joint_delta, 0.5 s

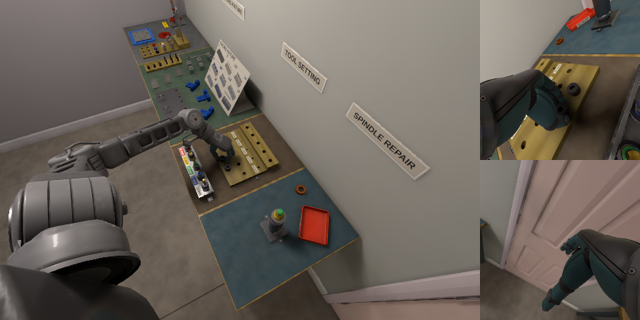R joints -1 70 49 135 86 -107 31, 344 -400 484, 0 0 -100, 100 0 0, 96, tips 15 -12 123, 21 106 124, 4 106 125, -13 107 122. L joints -30 49 25 88 89 -59 -64, 360 558 33, 0 0 -100, -82 57 0, 20, tips 15 -28 124, 24 -63 125, 6 -63 125, -10 -41 65. Torso joints 688. Base. Head 63 56. Camera 192 63 781, 25 50 -83, 89 -45 0

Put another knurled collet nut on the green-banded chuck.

L350446664672418518721483t501485496i499508498m499509497r500500494 B500500500
